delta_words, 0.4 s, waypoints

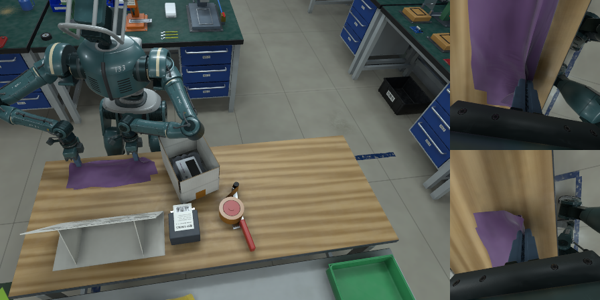R -632 1132 774, 1 99 -15, -19 15 97, 2. L -373 1132 818, 3 99 -15, -17 16 97, 2. Base. Camera 1167, 4 79 61, 100 -5 0

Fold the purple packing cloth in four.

R left 5 up 42 near 26 tipaway 3 cw 1 tipleft 1 close 2 L left 2 up 42 near 29 tipaway 3 tipleft 1 close 1 B500500500
